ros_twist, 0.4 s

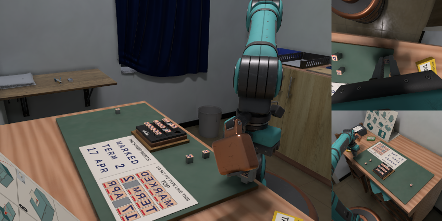R 531 168 39, 0 0 -100, 7 100 0, 15. Camera 1077 360 404, -74 -57 -36, -61 79 0

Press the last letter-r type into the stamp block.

twist: {linear: {x: -0.041, y: -0.129, z: 0.093}, angular: {x: 0.00, y: 0.00, z: -1.00}}
gripper: {position: 0.000}
